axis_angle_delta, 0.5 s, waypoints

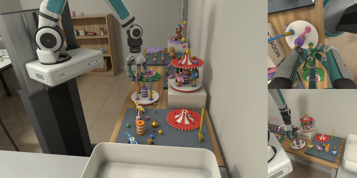R 312 303 102, 0 -3 -100, -82 57 -2, 18, tips 0 -14 146, 21 -6 146, 9 13 146, -12 18 146, -20 -7 146. Base. Camera 908 -453 533, -56 68 -46, 79 61 -7

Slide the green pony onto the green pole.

position: 0.1 0.0 -3.1; rotation: 0.78 -0.56 0.28 0.2; gripper: 2.0; thumb: 0.0 -0.1 0.0; index: 0.1 0.0 0.0; middle: 0.0 0.1 0.0; ring: 0.0 0.1 0.0; little: -0.1 0.0 0.0
base: 0.0 0.0 0.0
